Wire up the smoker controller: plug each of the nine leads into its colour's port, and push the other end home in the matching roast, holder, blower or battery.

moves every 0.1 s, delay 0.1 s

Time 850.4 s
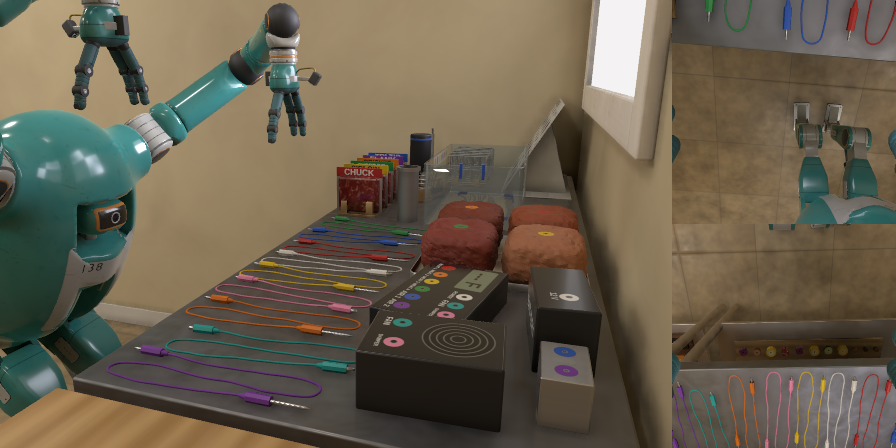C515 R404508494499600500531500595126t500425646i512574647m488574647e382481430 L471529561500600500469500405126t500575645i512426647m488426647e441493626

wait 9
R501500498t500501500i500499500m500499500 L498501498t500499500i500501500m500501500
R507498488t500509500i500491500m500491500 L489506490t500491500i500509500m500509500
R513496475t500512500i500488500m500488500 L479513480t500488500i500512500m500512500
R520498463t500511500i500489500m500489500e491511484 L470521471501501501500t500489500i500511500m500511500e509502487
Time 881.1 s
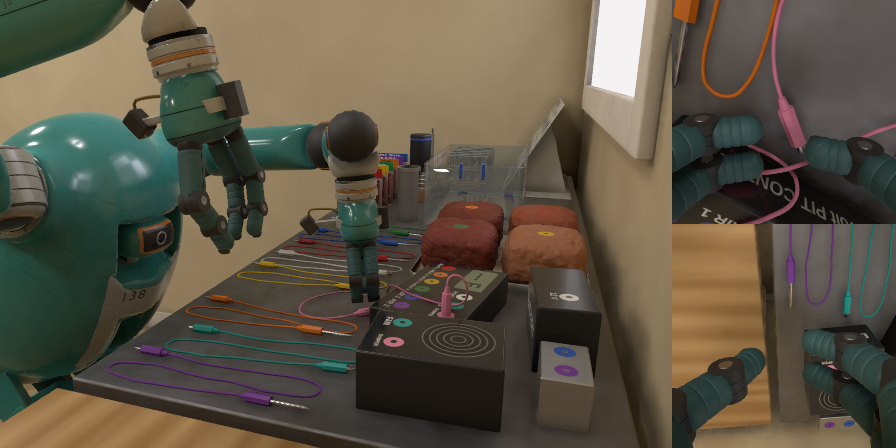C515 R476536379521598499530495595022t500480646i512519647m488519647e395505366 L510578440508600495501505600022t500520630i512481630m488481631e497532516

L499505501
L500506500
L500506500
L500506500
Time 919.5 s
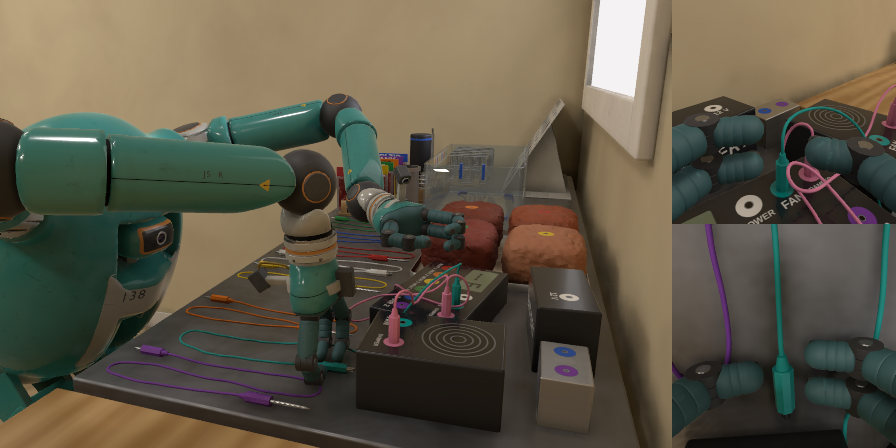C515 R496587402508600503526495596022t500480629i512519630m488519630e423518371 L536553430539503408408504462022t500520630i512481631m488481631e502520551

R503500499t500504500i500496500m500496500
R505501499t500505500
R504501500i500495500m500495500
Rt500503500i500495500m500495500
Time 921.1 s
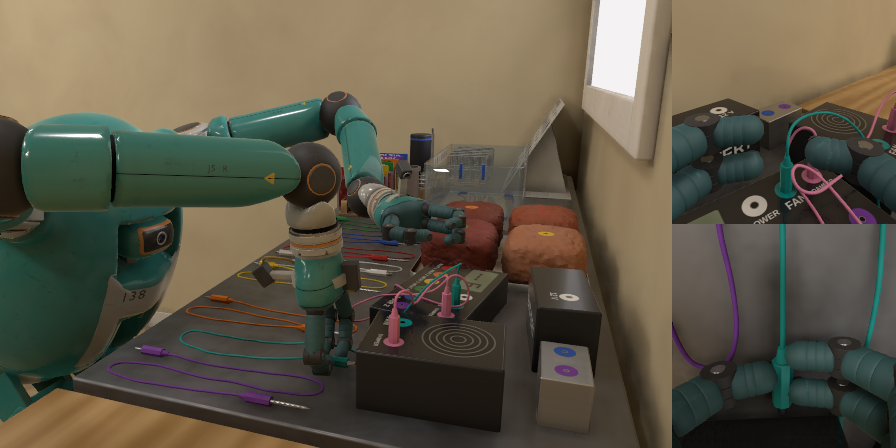C515 R498585401508600502524496597004t500488628i512509630m488509630e424518372 L536551432539503408408502461022t500520630i512481631m488481631e502519553

R501476502487482500500 L506481528493492518500
R501479502484479500500t500515491i500487493m500487493 L506484527492491522500
R501482502483477500500t500515490i500487492e506484510 L505487526492490524500
R501484501482477501500t500516490i500486492m500486492 L504488525493489525500
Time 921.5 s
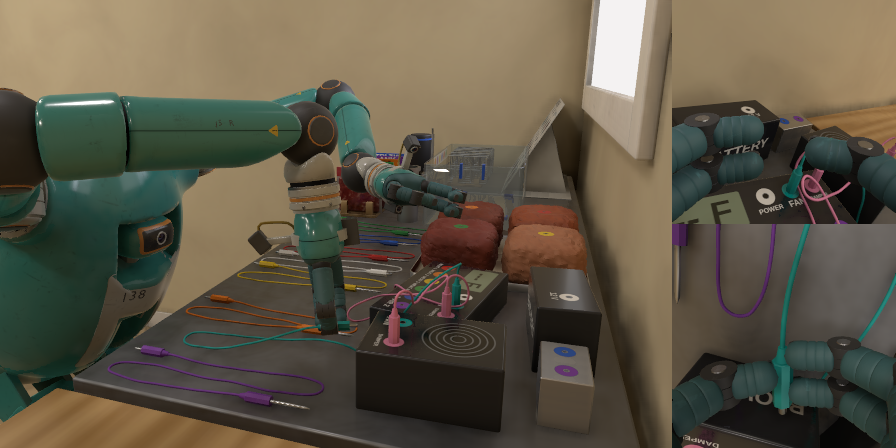C515 R499574401510599487500513599004t500488629i512509630m488509630e426513375 L539543444548504412415476452022t500520630i512481631m488481631e499513564

R501484501482477502500t500516489i500486491m500485492 L503489523494488525500
R501486501482477502500t500517489 L503491521495488525500
R501486501482477503500t500517488i500485490m500484491 L503492520495487525500
R501487501481478504500 L502492520495486525500
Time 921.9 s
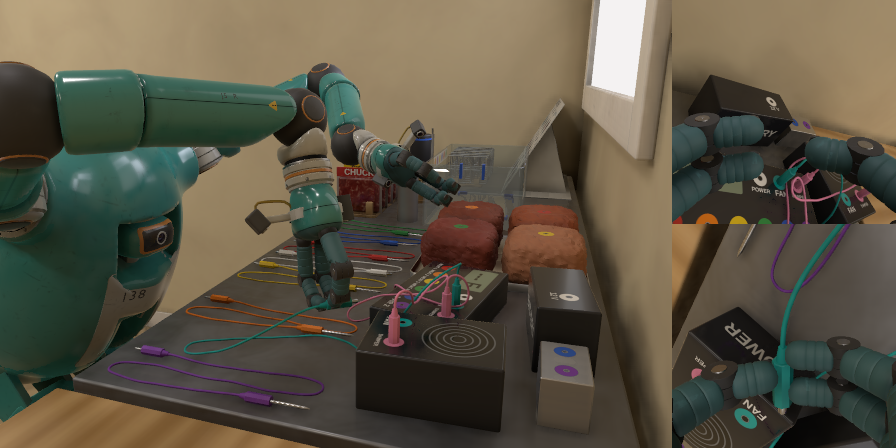C515 R499566401518591463461541582003t500488629i512508631m488509630e428507379 L541538455560518422444440443022t500520630i512481631m488481631e494504570

R501488501481478504500t500518487i500484490 L502492520496485524500
R501488501481479504500e501489507 L502493519497485523500e490486506
R502488501481479504500t500519487m500483490 L502493519497484523500e495497508
R502488502481479505500t500519486i500483489 L502494520497482523500e497498505
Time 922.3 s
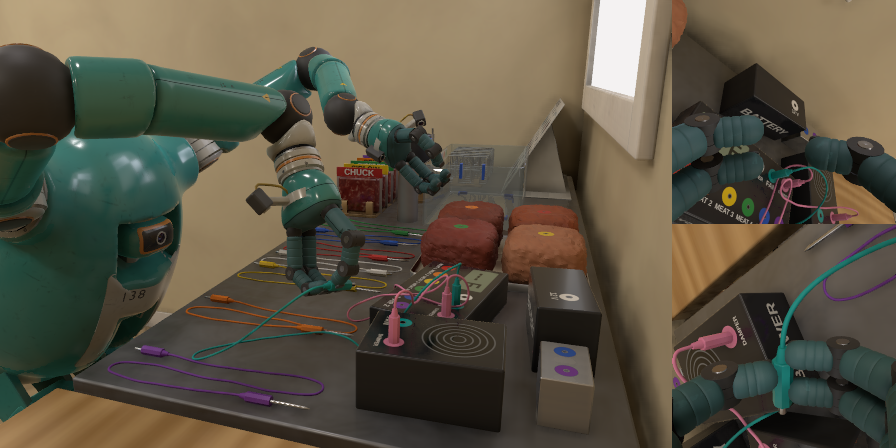C515 R500560401529579446435558550003t500488629i512508631m488509630e429503382 L542535464567536435483422440022t500520630i512481631m488481631e488496573

R501489501480480506500m500482489 L502494519498481522500e498498501
R501489500479480506500t500520485 L502494518498480521500e499497498
R502489500479481506500 L501495519498480520500e501499496
R502488500479481505500 L501494519498479519500e501498494
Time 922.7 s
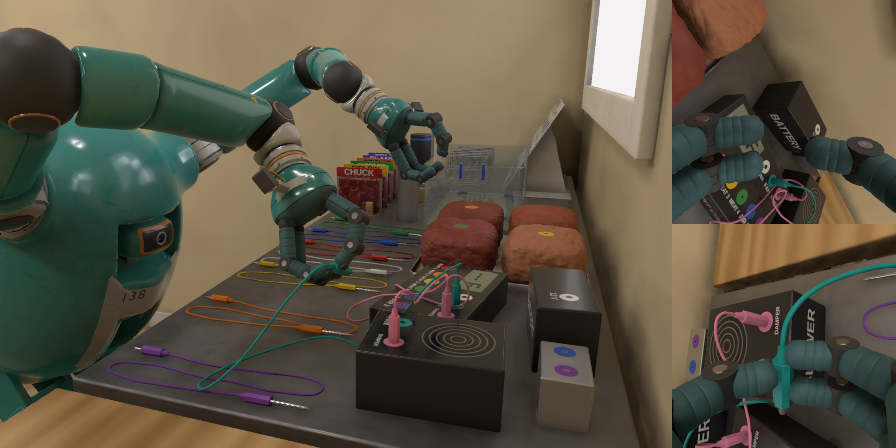C515 R501555401540566436422561513003t500489629i512508631m488509630e429500384 L543533472568554450522420443022t500520630i512481631m488481631e487495575

R502489500479482506500 L502496520499477518500
R503489499478483506500 L501495519499476516500e502497489
R503488499477483506500 L501495519498475514500e503498489
R504488500477483506500 L502497520497475513500
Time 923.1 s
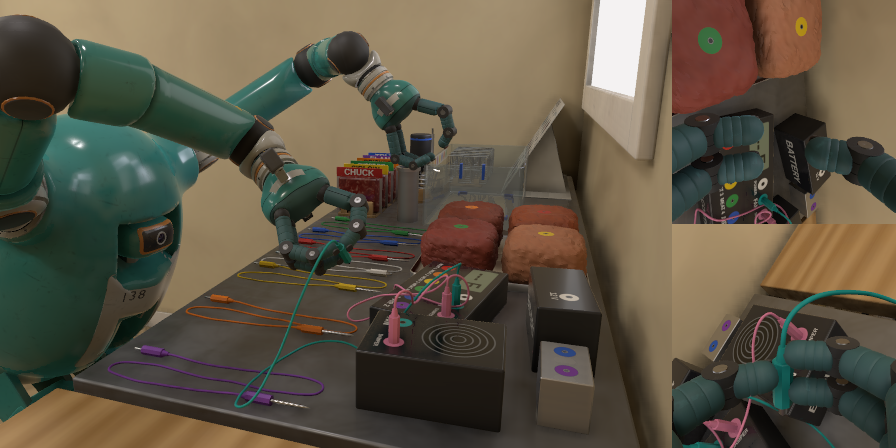C515 R503549401556545430419549467003t500489629i512508631m488509630e428497386 L543531483564573474563432463022t500520630i512481631m488481631e487494572

R505487499477484505500 L501497520497474512500
R505487498476485505500 L501496521497473510500
R508487498475486505500 L501496521496473509500
R513489498475486504500e497503496 L500497521495474508500e502503496
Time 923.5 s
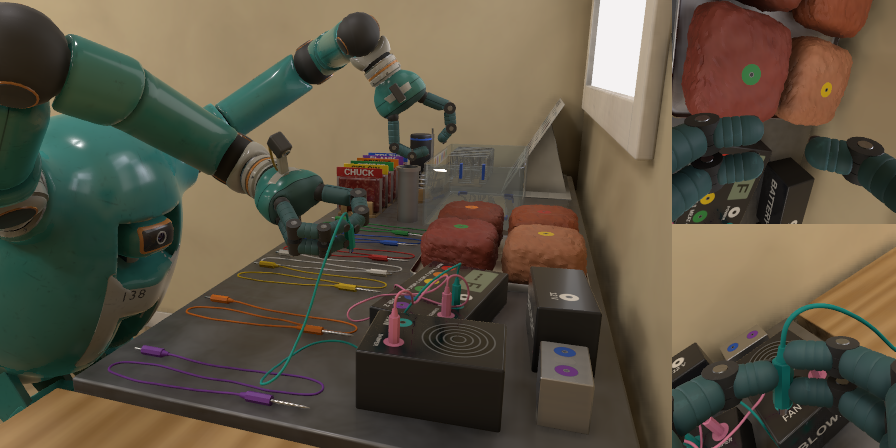C515 R506543401570525433429524434003t500489629i512508631m488509630e426494386 L543529492557582494582443497022t500520630i512481631m488481631e488492568

R517495496476487503500e499508493 L500498522494474507500
R521511493481491503500 L501499522493473506500
R525525491488494502500 L500498522492473506500
R523531491494497500500 L499500524491474506500
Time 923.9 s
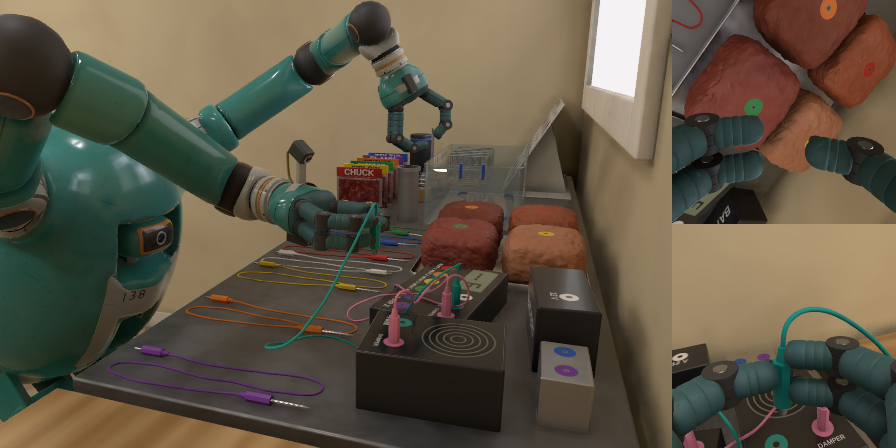C515 R513542399579509440439499420003t500489629i512508631m488509630e427496385 L543528501549587505582452531022t500520630i512481631m488481631e488492567

R517527491 L498500525490474505500
R509516494500499500500 L497500527488475505500
R502505498 L496501528487476506500
L495503530486477507500e492505527
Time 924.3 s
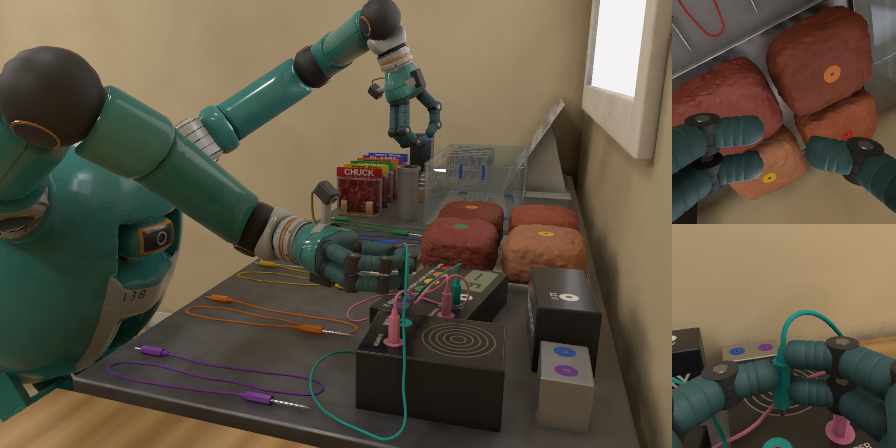C515 R520553396581506442442494419003t500489629i512508631m488509630e433503386 L541529514537593506563470571022t500520630i512481631m488481631e487494573

L494504532486479507500
R500500500 L492506533486482508500
L489510533487484509500
L488511527490489509500
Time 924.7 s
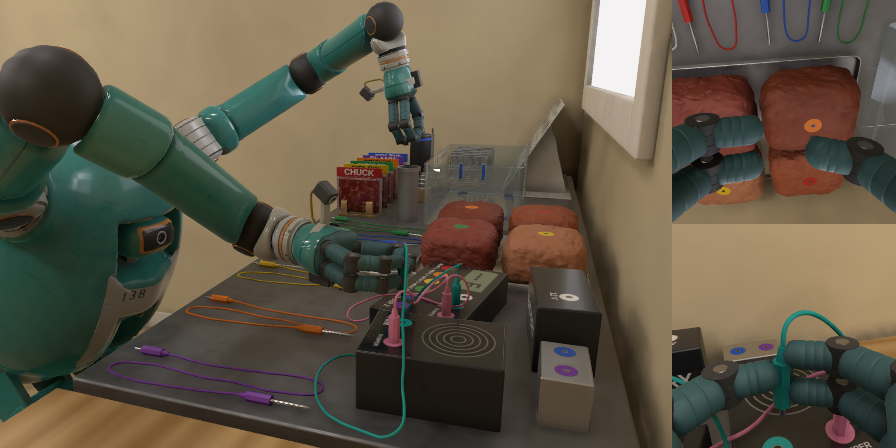C515 R520553396581506442442494418003t500489629i512508631m488509630e433503385 L538531528525597495540494591022t500520630i512481631m488481631e483498587

L488511520493494508500
L492508511497497505500
hold
L500500499500500500500
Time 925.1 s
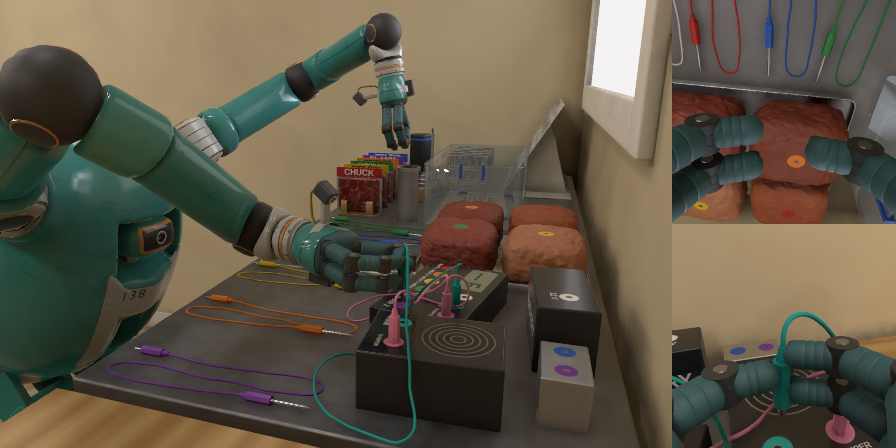C515 R520553396581506442442494418003t500489629i512508631m488509630e433503385 L533535535517598489532505595022t500520630i512481631m488481631e478503597

hold
Rt500518487m500483490
R500502501t500515490i500487492m500486492
R501512502498500498500
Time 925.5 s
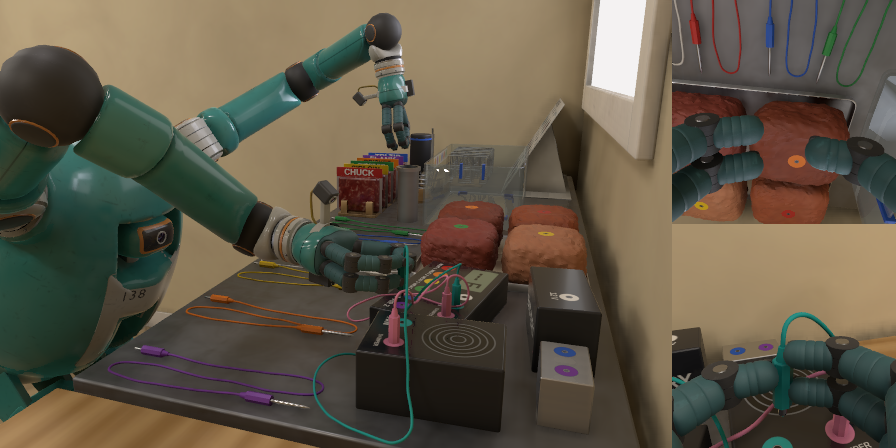C515 R520553396581506442442494419003t500489629i512508631m488509630e433503385 L533535535517598489532505595022t500520630i512481631m488481631e478503597

R501521503496501495500
R501519502
R500510501499500499500
R499506500
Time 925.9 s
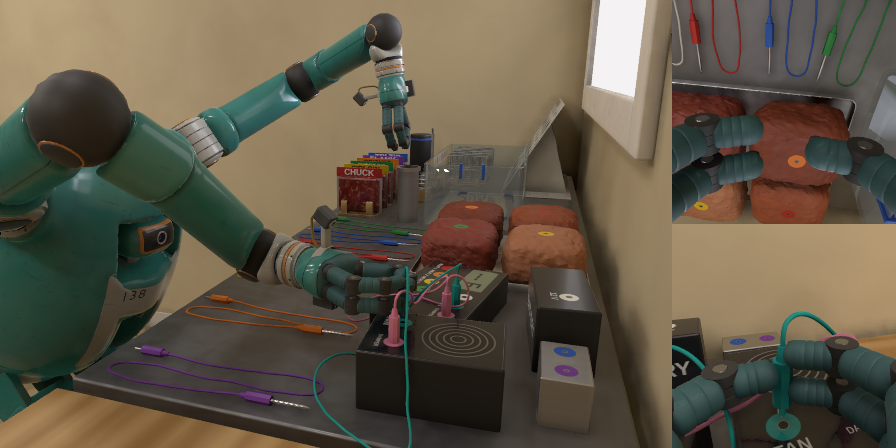C515 R521560397581500441442494419003t500488629i512508631m488509631e438509387 L534535535517598489532505595022t500520630i512481631m488481631e478503597

R500506500
R500506500
R500506500
Rt500516489
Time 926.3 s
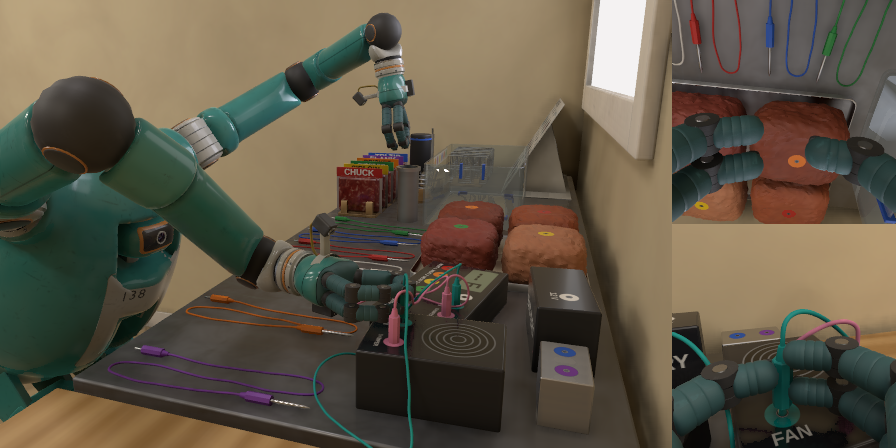C515 R520562397581500442442494419003t500488629i512508631m488509631e439510388 L533535535517598489532505595022t500520630i512481631m488481631e478502596

Rt500518487i500485490m500484490
Rt500519486i500484489m500482489
Rt500520485i500483489
R500504500
R500508500
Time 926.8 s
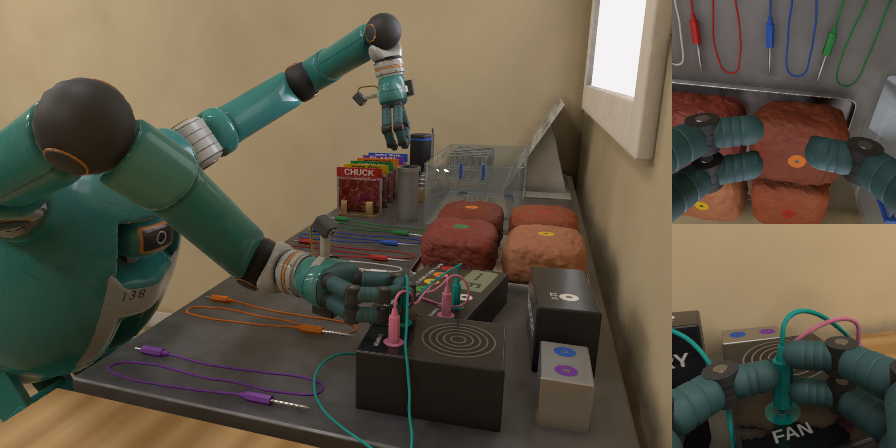C515 R520562397581500442442494419003t500489629i512508631m488509631e440511388 L533535535517598489532505595022t500520630i512481631m488481631e478502596

R499512500501500501500
R499516499501500502500
R499516499501500503500
R499517499
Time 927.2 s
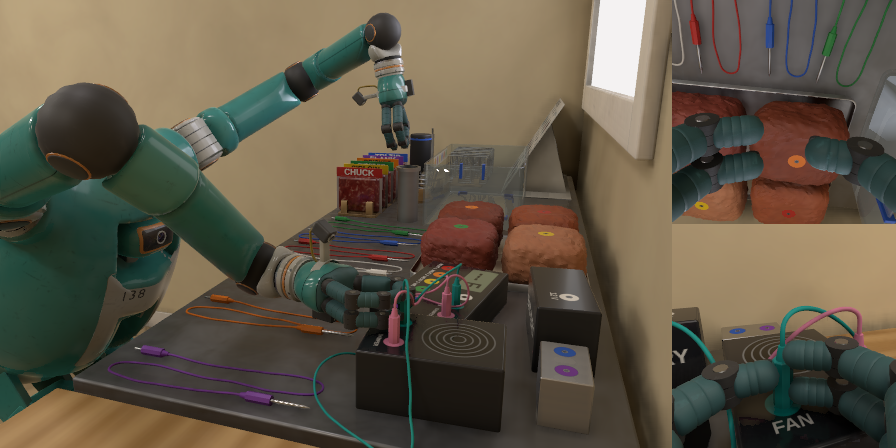C515 R520564397581500442442494419003t500489629i512508631m488509631e440512388 L533535535517598489532505595022t500520630i512481631m488481631e478502596

R499515499
R500509499500500502500
R500503499500500501500
R501502500
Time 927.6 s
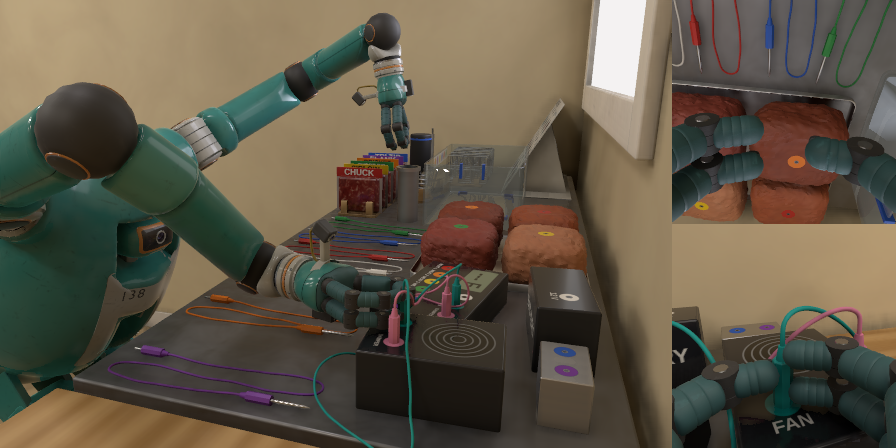C515 R520564397581500442442494419003t500489630i512508631m488509631e440512388 L533535535517598489532505595022t500520630i512481631m488481631e478503596

R501501500500500500500
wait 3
Rt500514490i500489492m500488492
Rt500501497i500501497m500500497
Rt500492501i500510499m500509499
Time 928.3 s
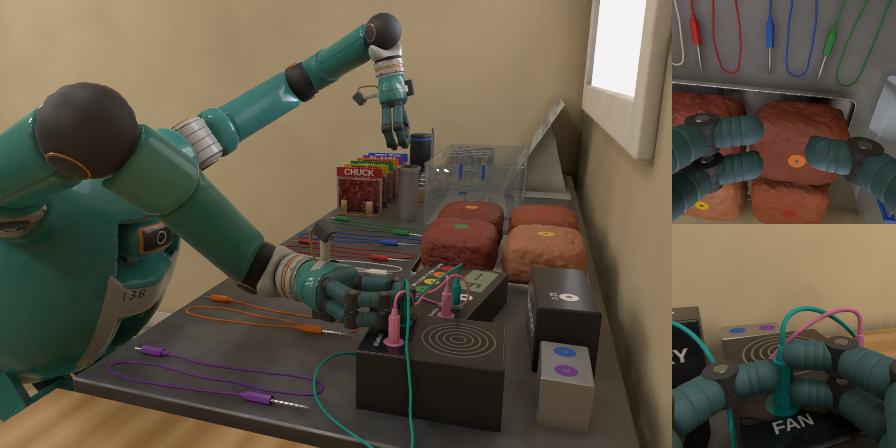C515 R520564397581500442442494419003t500489630i512508631m488509631e440512388 L533535535517598489532505595022t500520630i512481631m488481631e478502597

Rt500490502i500512500m500510500
Rt500490502i500512501m500510501
Rt500495500i500506501m500505501
Rt500499499i500501500m500501500
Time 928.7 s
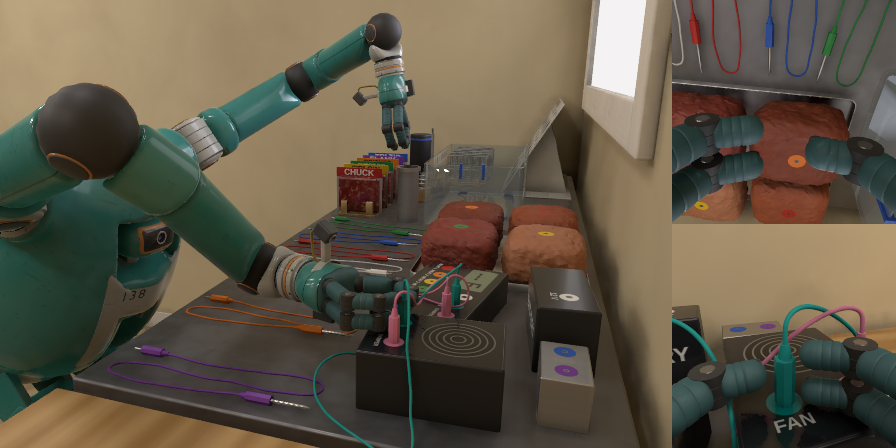C515 R520564397581500442442494419018t500482630i512516630m488517630e440512388 L534535535517598489532505595022t500520630i512481631m488481631e478502596

R498500500t500501499i500499500
R493498504m500499500
R487494510
R480483515
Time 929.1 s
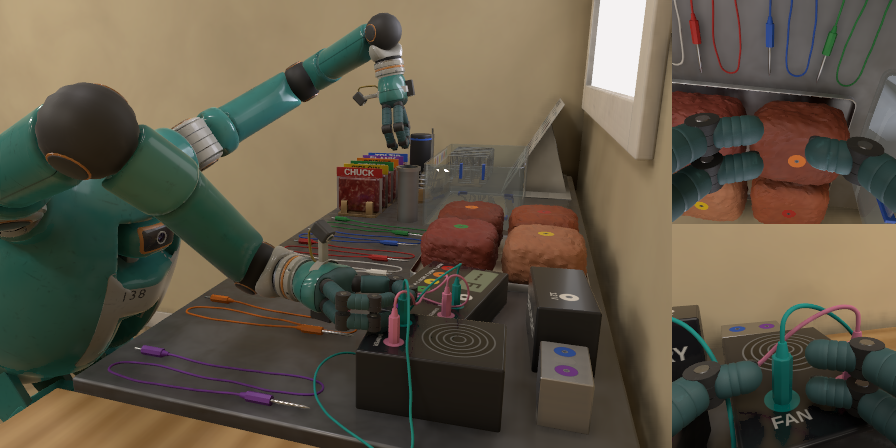C515 R520564397581500442442494419023t500479630i512520630m488520630e440511388 L534535535517598489532505595022t500520630i512481631m488481631e478502596

R475474518
R478476519502498499500
R484483518504495499500
R489489515509489497500
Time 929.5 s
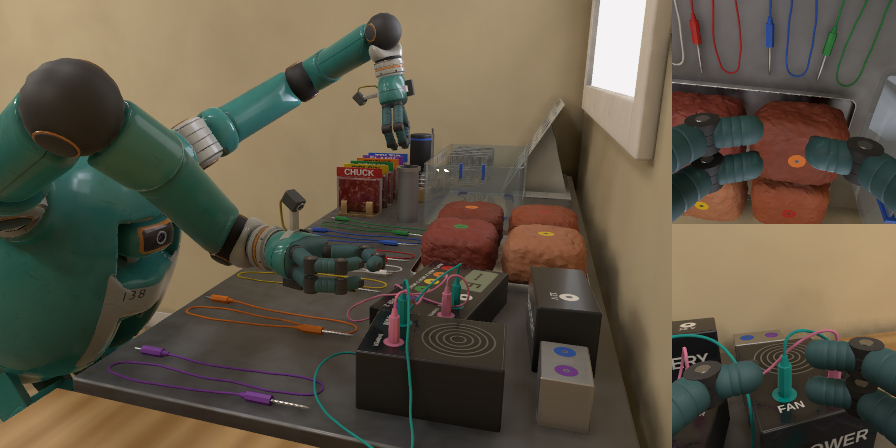C515 R511556404582500442442494418022t500480629i512519630m488519630e437505387 L533535535517598489532505595022t500520630i512481631m488481631e478502596

R492493514514483495500e473494480 L500500500
R492496512517480496500
R493497511518479497500
R495498510518478498500
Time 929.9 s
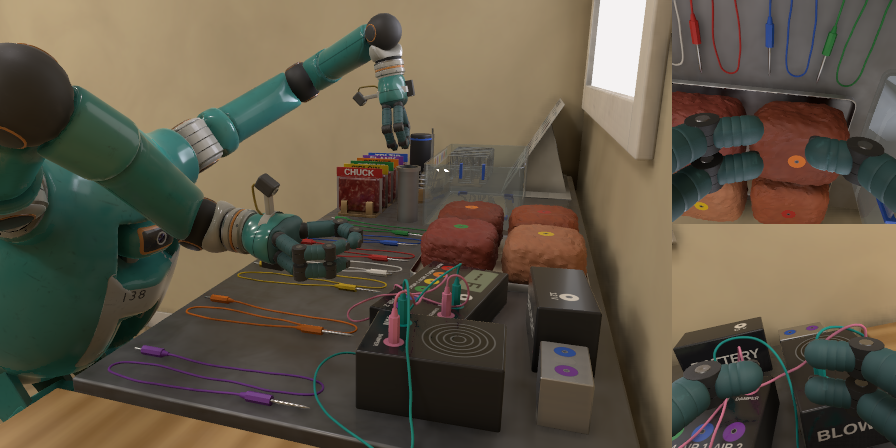C515 R506552411591505459459511409022t500480629i512519630m488519630e425503379 L534535535517598489532505595022t500520630i512481631m488481631e479503596

R496500509518477500500
R496500508518477502500
R496499508518477504500
R497499508517477506500
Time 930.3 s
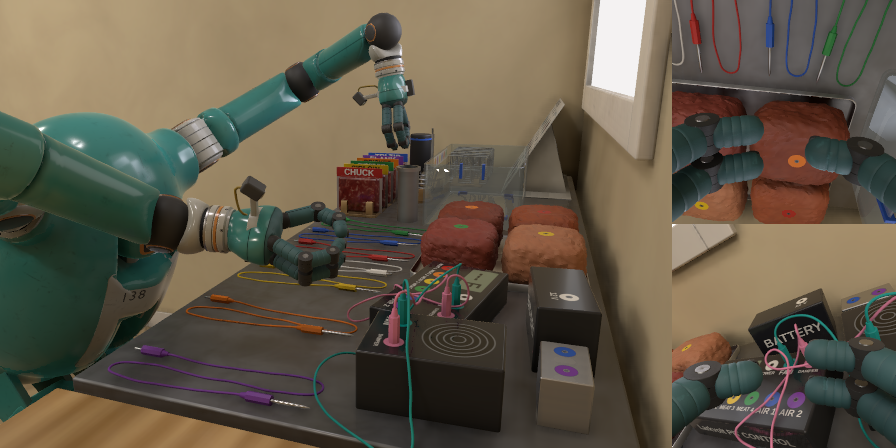C515 R504551417599511498493541409022t500480629i512519630m488519630e405507367 L533535535517598489532505595022t500520630i512481631m488481631e478503596

R498499507516477507500
R498500506514479509500
R498500506512480510500
R499500506509484509500
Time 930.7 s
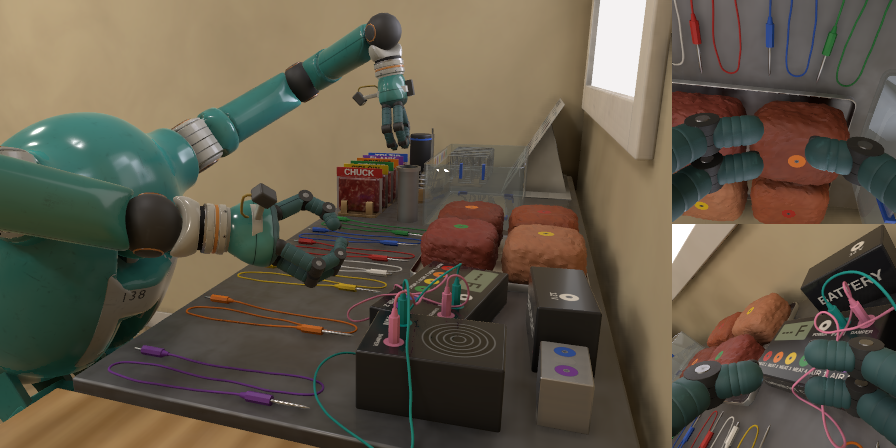C515 R502551421594517530514561422022t500480629i512519630m488519630e390513362 L533535535517598489532505595022t500520630i512481631m488481631e478503597

R499502503505490507500
R500501503503493505500
R500500502502493505500
R499500502502494505500
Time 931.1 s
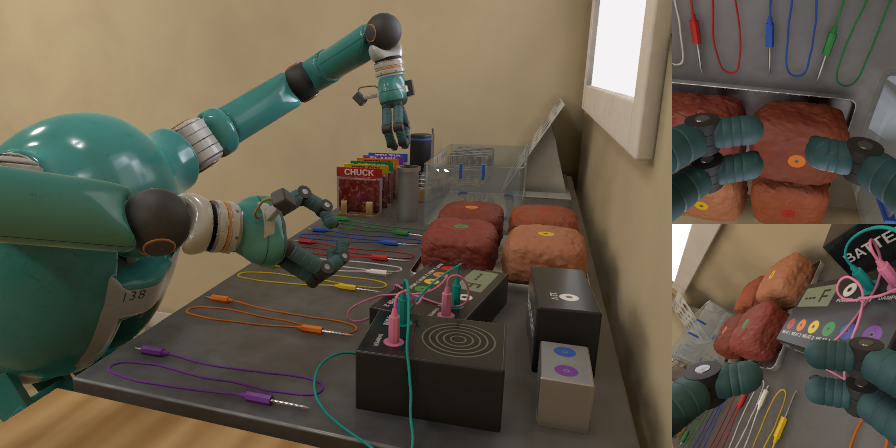C515 R501551423583524551521572433022t500480629i512519630m488519630e388519361 L533535535517598489532505595022t500520630i512481631m488481631e478503596

R499499502503494504500
R500498503503494504500
R500500504503491507500
R500499506504485513500
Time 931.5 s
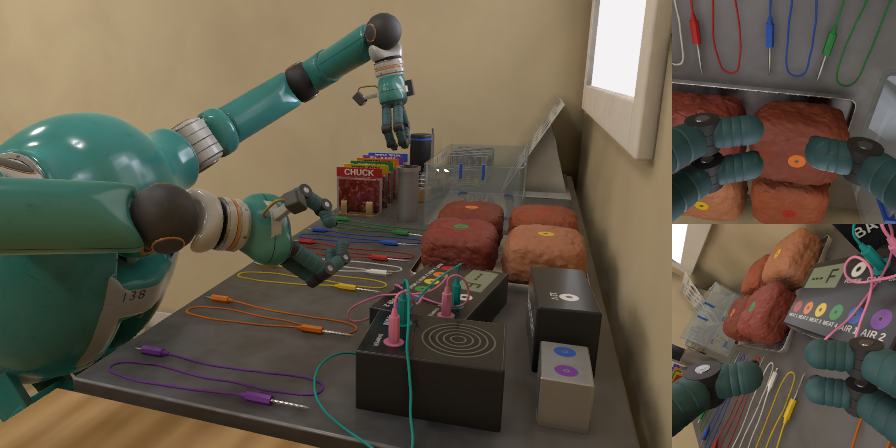C515 R501552424576527558521575438022t500480629i512519630m488519630e389525359 L533535535517598489532505595022t500520630i512481631m488481631e479503596

R500499508504482519500
R500498509502482522500
R499500509498483523500
R499500510494484523500
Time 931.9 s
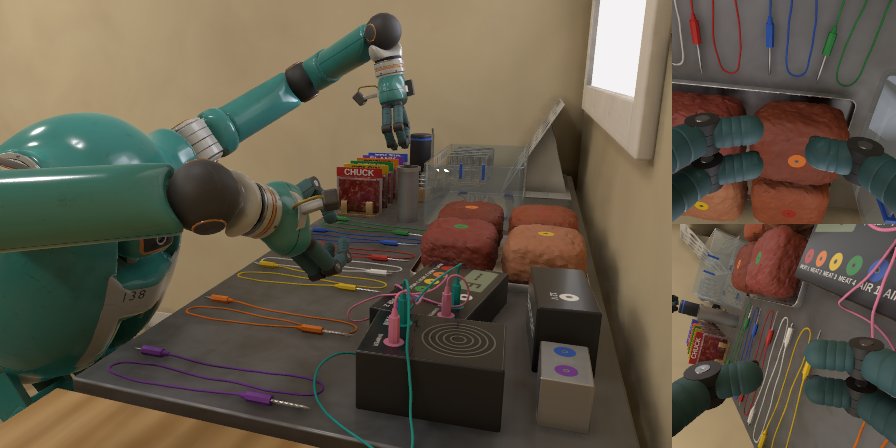C515 R500551427554538575516583446022t500480629i512519630m488519630e400527360 L533535535517598489532505595022t500520630i512481631m488481631e478503596

R499500510491486524500
R499500511487489524500
R498500512484492522500
R498501512481495521500
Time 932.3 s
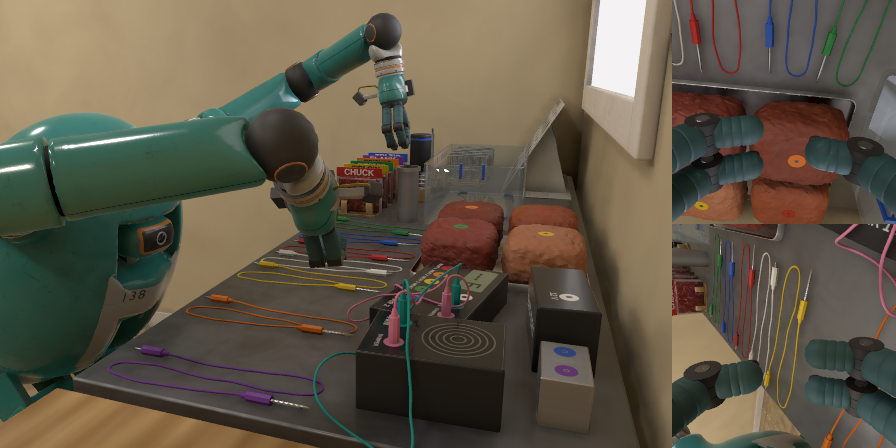C515 R499552432515563576496578437022t500480629i512519630m488519630e418523368 L533535535517598489532505595022t500520630i512481631m488481631e479503596

R498501513479497519500
R498501514477499517500
R497501515476502514500
R497501516475504511500e521473533
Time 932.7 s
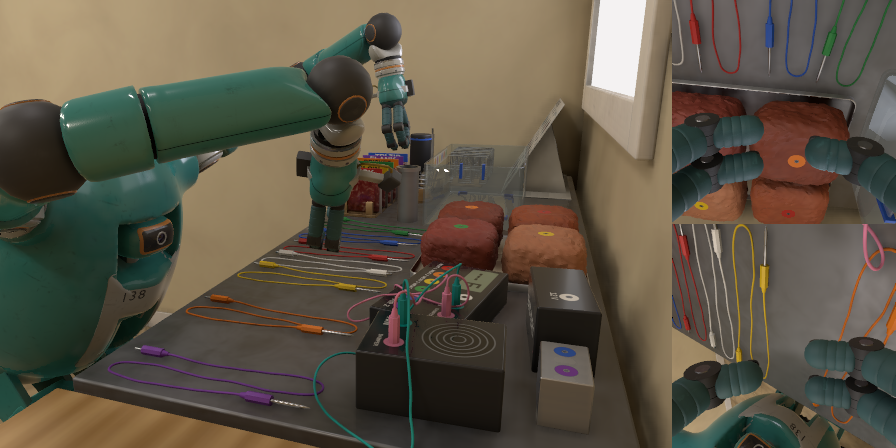C515 R498553437490584553481551416022t500480629i512519630m488519630e434514380 L533535535517598489532505595022t500520630i512481631m488481631e479503596

R496502517474506509500e519471536
R496502519473508507500
R494504526476508504500
R489507539484506502500
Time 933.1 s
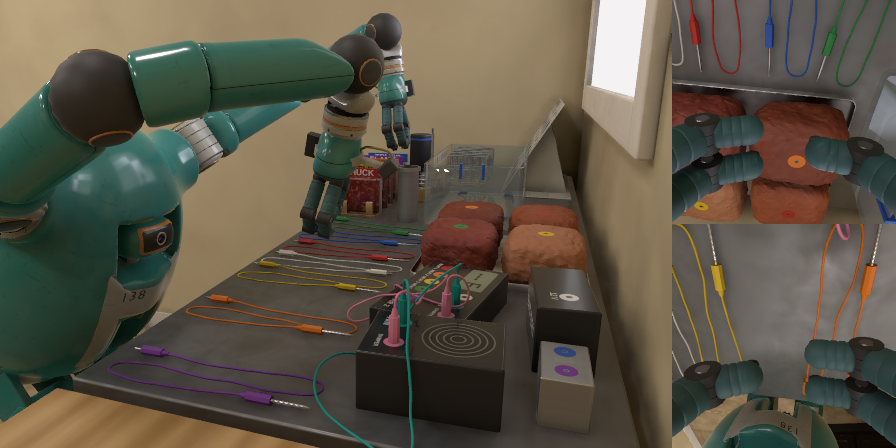C515 R496553442481595523470516406022t500480629i512519630m488519630e442503396 L533535535517598489532505595022t500520630i512481631m488481631e479503596

R485510550491503501500
R484512558
R483514562
R483514562
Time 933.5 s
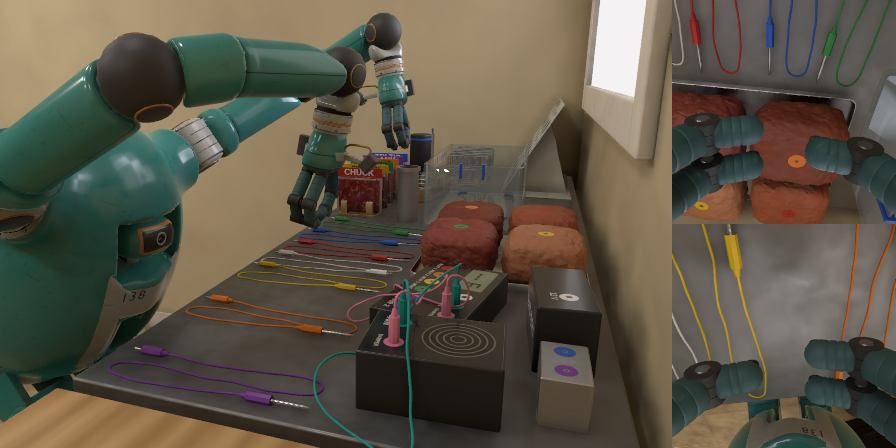C515 R491557460479598502463494407022t500480629i512519630m488519630e448499410 L533535535517598489532505595022t500520630i512481631m488481631e479503596

R483515562
R483517562
R484519559501501500500
R485521554
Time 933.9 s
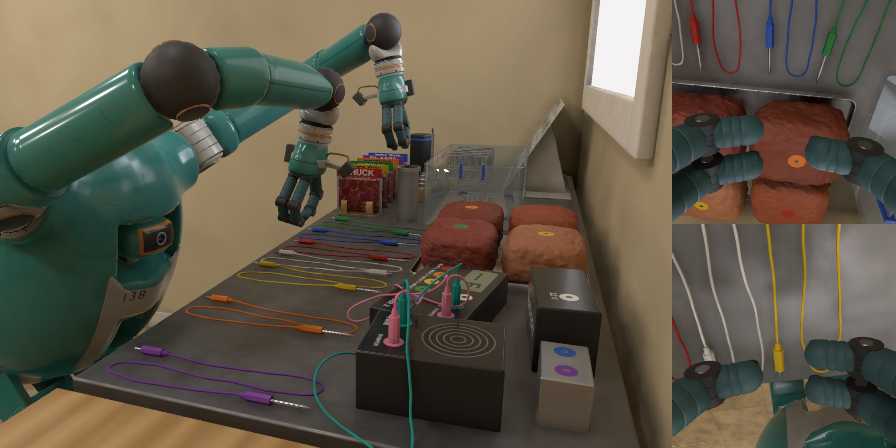C515 R482564491479598502463494407022t500480629i512519630m488519630e454501427 L533535535517598489532505595022t500520630i512481631m488481631e479503596

R488523543
R493525528
R497522514
R499511505
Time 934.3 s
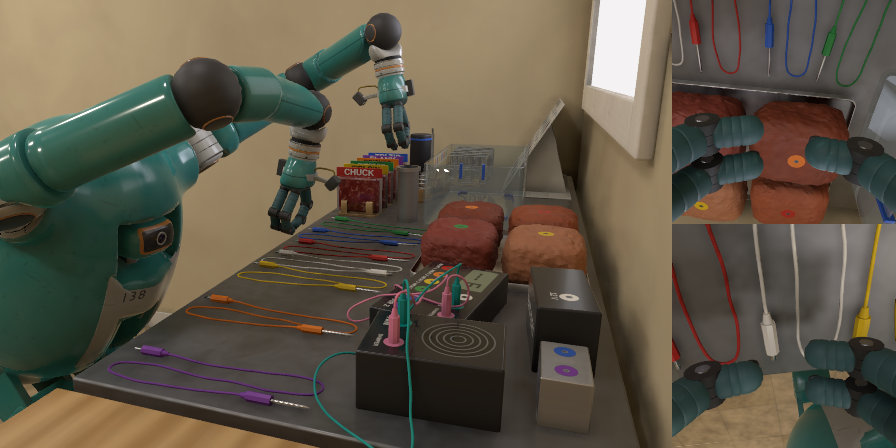C515 R477574510479598503462495408022t500480629i512519630m488519630e458505441 L533535535517598489532505595022t500520630i512481631m488481631e479503596

hold
hold
R500501499
R501503499500499500500
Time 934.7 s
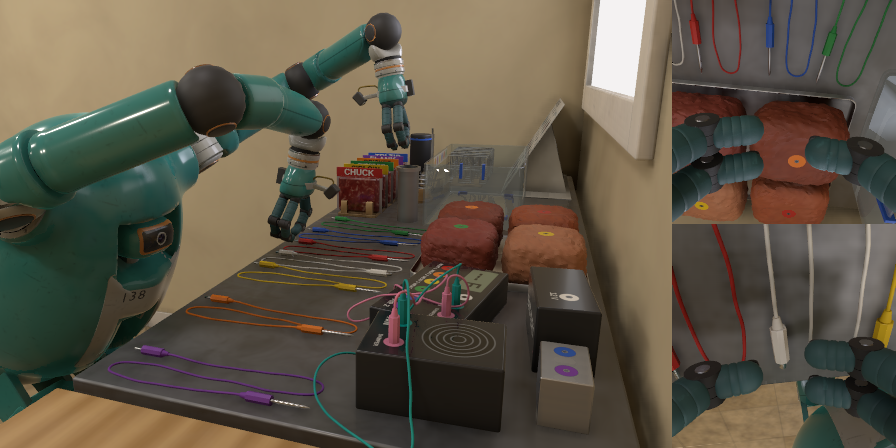C515 R476577512480598503462495408022t500480629i512519630m488519630e458507442 L533535535517598489532505595022t500520630i512481631m488481631e479503596

R502505499500498500500
R502506500500498500500
R502506500500498500500
R502505499499498500500
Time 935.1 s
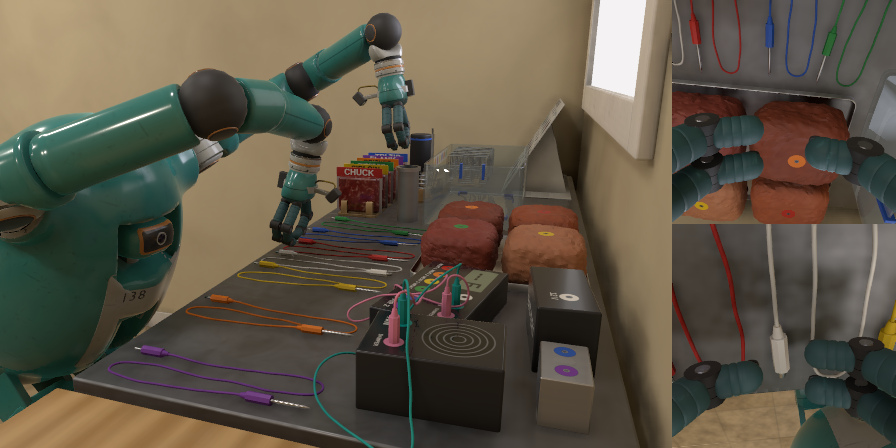C515 R477579511479598503465495407022t500480629i512519630m488519630e459508442 L533535535517598489532505595022t500520630i512481631m488481631e479503596

R501505499499498500500
R500505500
R500505500
R500504500
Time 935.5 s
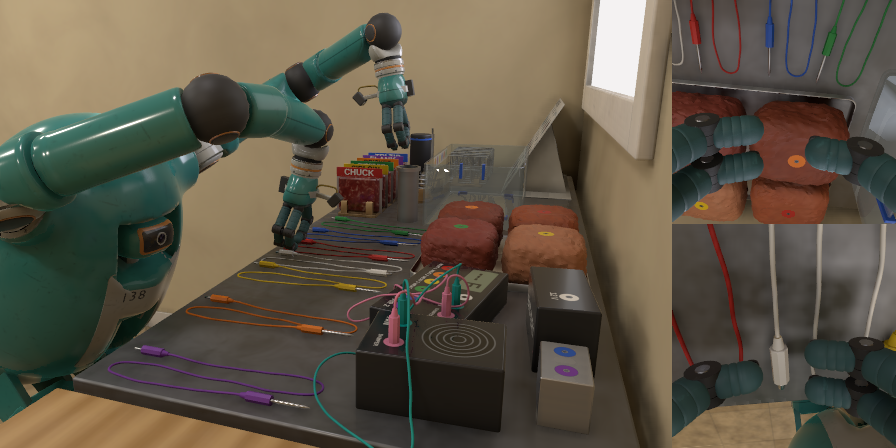C515 R477582511479598501467494406022t500480629i512519630m488519630e459510443 L533535535517598489532505595022t500520630i512481631m488481631e479503596

R500504500e500499502
R500505500
R500505501
R500505500
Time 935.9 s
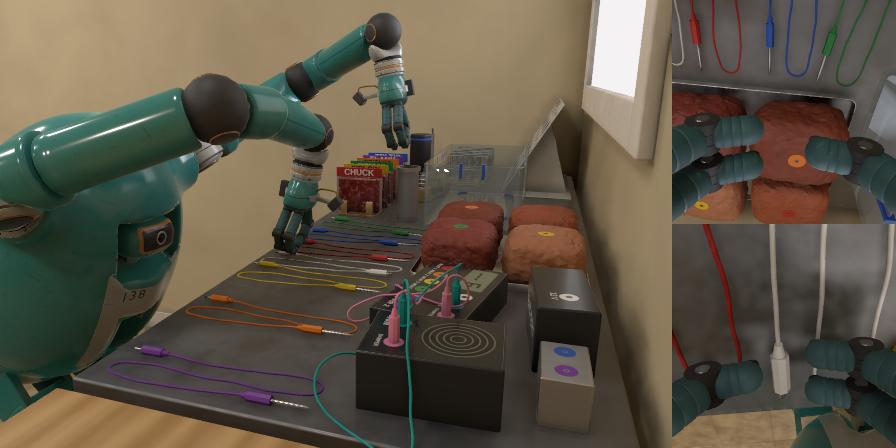C515 R477583511479598501467494406022t500480629i512519630m488519630e459510443 L533535535517598489532505595022t500520630i512481631m488481631e478503596

R500504500
R500504500
R500505500
R501505500
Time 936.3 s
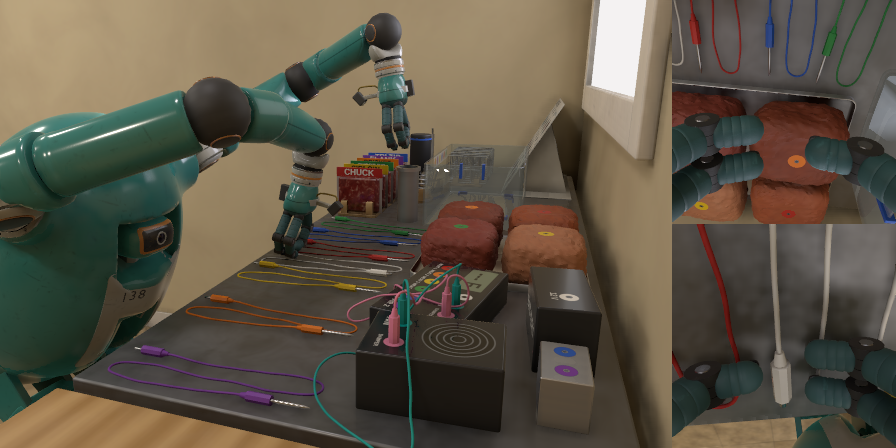C515 R477586511479598501467494406022t500480629i512519630m488519630e460511444 L533535535517598489532505595022t500520630i512481631m488481631e479503596

R500504500
R500500500
hold
Ri500500501
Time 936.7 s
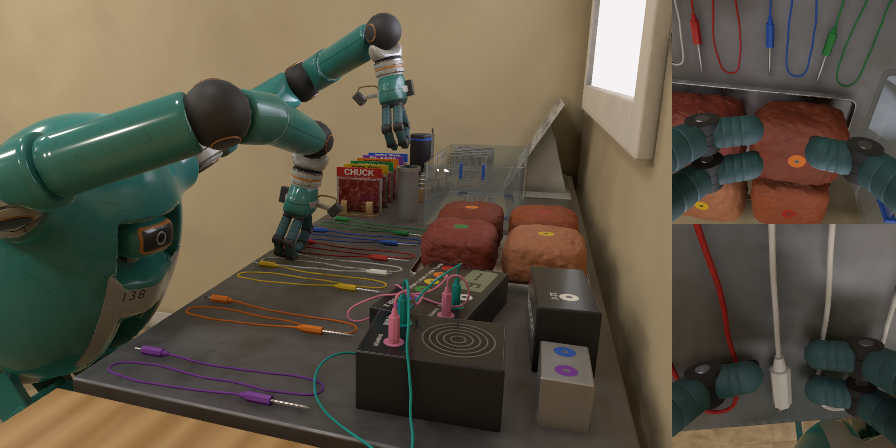C515 R477586511479598501467494406022t500480629i512519630m488519630e460511444 L533535535517598489532505595022t500520630i512481631m488481631e478503596

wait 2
Ri500500501
Rt500504500i500496501m500496500
R497500501t500505500i500495500m500495500
R495501503i500495500m500495500
R496501503t500504500i500495500m500495500
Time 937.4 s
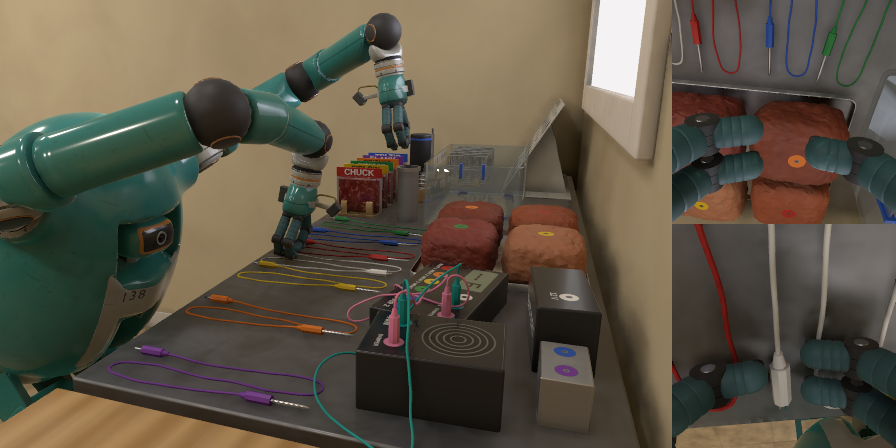C515 R476586511479598501467494406015t500483630i512516631m488516631e460511444 L533535535517598489532505595022t500520630i512481631m488481631e478503596

Rt500503500i500495500m500495500
Rt500503500i500495500m500495500
Rt500503500i500495500m500495500
Rt500504500i500496501m500495500
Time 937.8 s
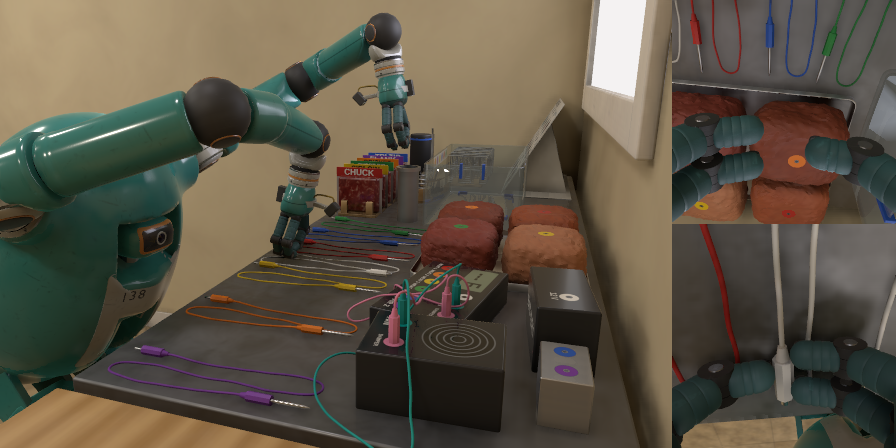C515 R476586512480598501467494406007t500487630i512511630m488511631e460511444 L533535535517598489532505595022t500520630i512481631m488481631e478503596

Rt500499500i500500501m500499500
Rt500508495i500494497m500493496
R500502500t500515489i500487492m500486491
Rt500521484i500483489m500482488
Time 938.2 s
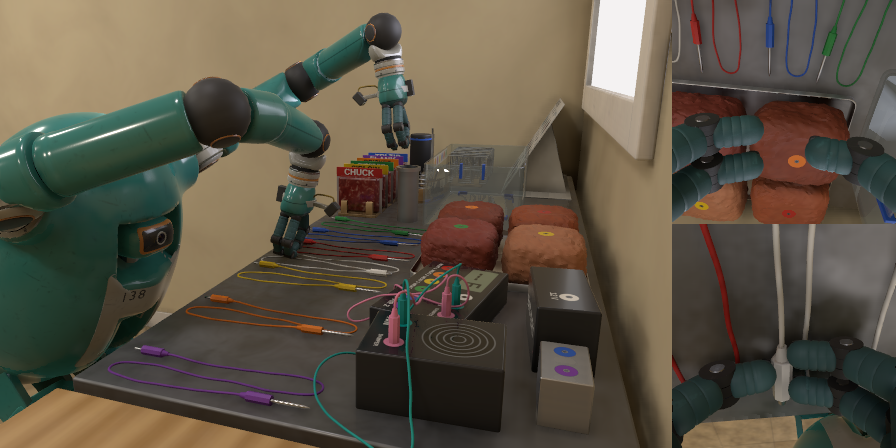C515 R476586512479598501467494406005t500487630i512510631m488510631e460511444 L533535535517598489532505595022t500520630i512481631m488481631e478503596

hold
R501499499
R504487496501499499500i500483489
R508474490502498498500t500521484m500481488
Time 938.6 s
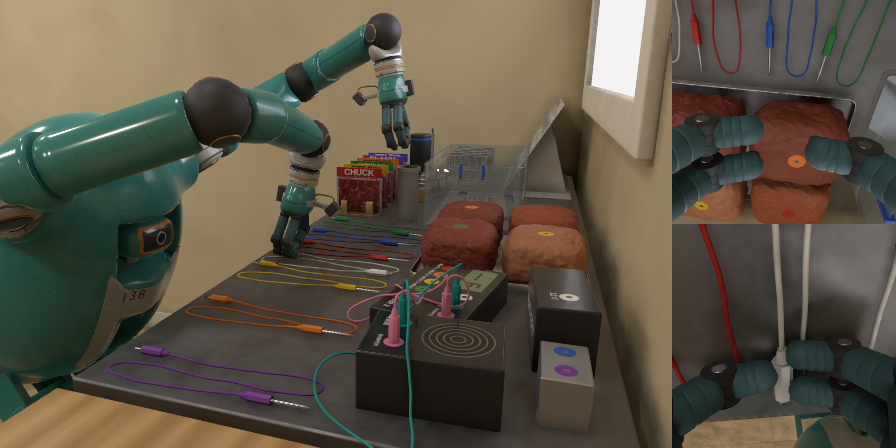C515 R476585511480598501467494406004t500488630i512509631m488510631e460511444 L533535535517598489532505595022t500520630i512481631m488481631e478503596

R515466479504497496500
R523463469507496494500
R528466463509495491500
R530470460509495488500
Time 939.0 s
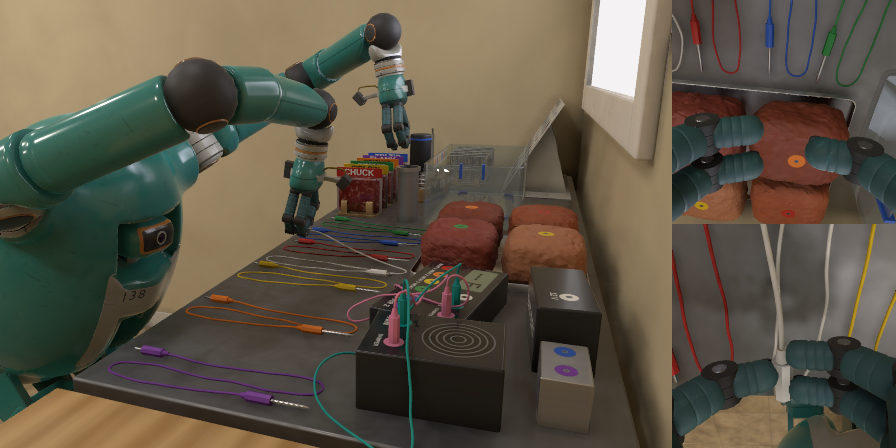C515 R484570501487599509472505404004t500488630i512509631m488510631e457505433 L533535535517598489532505595022t500520630i512481631m488481631e478503597

R531473459509495485500e484491453
R530477459509495483500e481494453
R529480459508495481500e480498455
R529482460507496480500e479502457
